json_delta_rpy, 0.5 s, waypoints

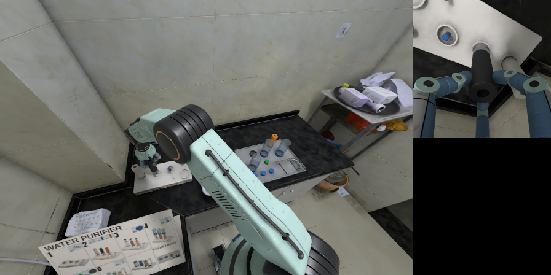R 528 377 178, 13 9 -99, 8 99 10, 33, tips 0 -24 146, 22 12 145, -21 13 145. Base. Head -16 48. Camera 46 188 827, 65 -18 -74, -27 -96 0

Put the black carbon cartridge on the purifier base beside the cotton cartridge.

{"arm": {"position": {"x": -0.9, "y": -0.2, "z": -28.9}, "grip": 0.13, "thumb": {"thumb_x": 0.0, "thumb_y": 13.4, "thumb_z": -5.6}, "index": {"index_x": -17.5, "index_y": -9.7, "index_z": -8.7}, "middle": {"middle_x": 16.5, "middle_y": -8.7, "middle_z": -7.9}}, "base": {"forward": 0.1, "left": -0.1, "turn_left": 0.0}}
